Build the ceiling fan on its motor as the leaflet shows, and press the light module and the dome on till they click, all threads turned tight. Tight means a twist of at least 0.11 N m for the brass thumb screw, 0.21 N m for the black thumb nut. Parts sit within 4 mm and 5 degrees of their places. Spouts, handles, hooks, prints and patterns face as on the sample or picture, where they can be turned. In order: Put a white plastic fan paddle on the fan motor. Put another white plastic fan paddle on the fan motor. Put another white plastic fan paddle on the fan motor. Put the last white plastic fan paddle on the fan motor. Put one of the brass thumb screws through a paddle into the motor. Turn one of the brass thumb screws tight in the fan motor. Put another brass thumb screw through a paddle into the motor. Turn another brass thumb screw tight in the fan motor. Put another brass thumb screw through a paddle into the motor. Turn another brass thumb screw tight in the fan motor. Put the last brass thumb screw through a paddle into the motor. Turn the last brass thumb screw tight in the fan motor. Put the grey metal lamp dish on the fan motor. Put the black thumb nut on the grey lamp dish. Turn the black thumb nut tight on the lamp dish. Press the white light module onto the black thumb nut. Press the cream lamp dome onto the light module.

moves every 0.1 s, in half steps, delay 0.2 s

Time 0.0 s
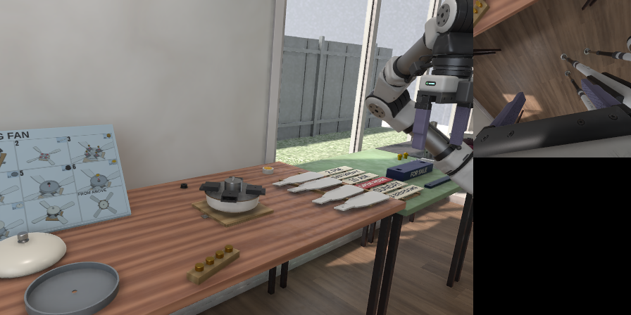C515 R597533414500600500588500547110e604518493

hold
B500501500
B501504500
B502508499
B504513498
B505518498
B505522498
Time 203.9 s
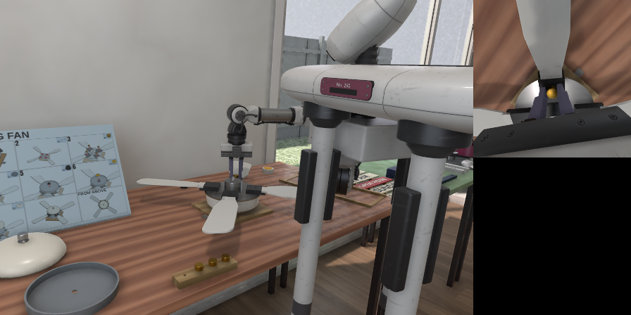C515 R503599556501600502600499502020e591544570

R496500498500518502500
hold
hold
R500500500500500500500
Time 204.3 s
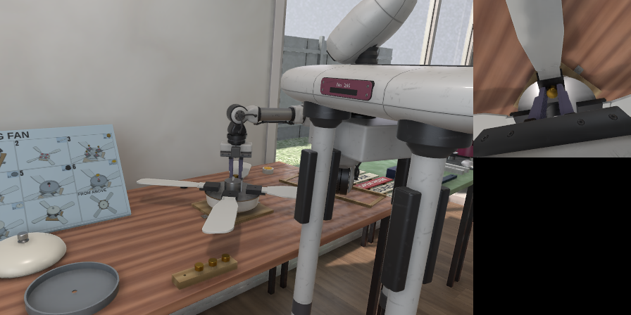C515 R503599556501600502600499492020e591543569

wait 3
R498500500500500500510
R498500500500500500508
hold
hold
R500500500
hold
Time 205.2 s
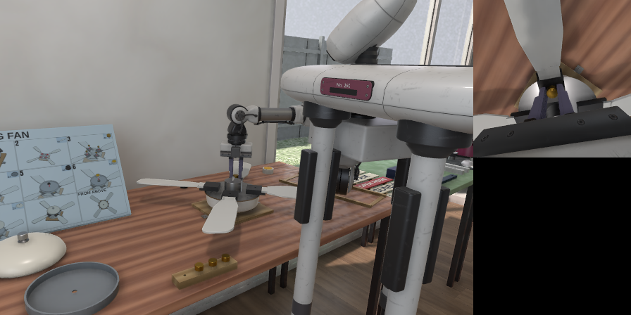C515 R503599556501600502600499491022e591543569

hold
hold
R498500500500456500500
R496500500500412500500
R498500500500394500500
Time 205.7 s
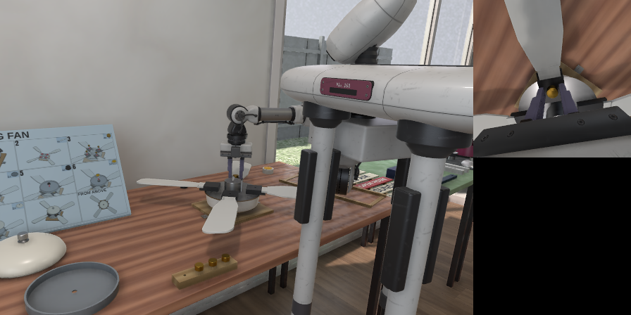C515 R503599556501600502600499494028e591543569

R500500500498394500500
R500500500500394500500
R500500500500392500500
R498500500500392500500
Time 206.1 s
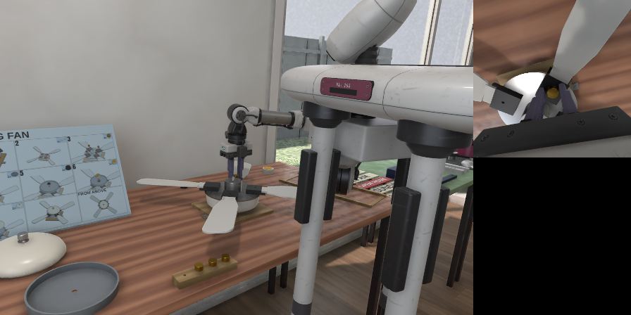C515 R503599556499600501576500565028e590551572

R498500500500400500500
R500500500500438500500
R500500500500476500500
hold
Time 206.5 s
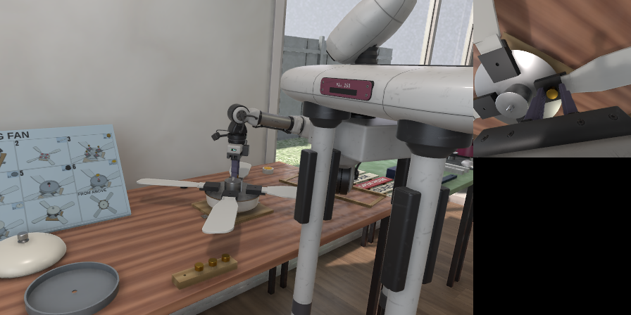C515 R502599556498600501513500599028e589558573

hold
R500500500500502500484
R500500500500510500500
R502500500500552500500
R502500500500596500500
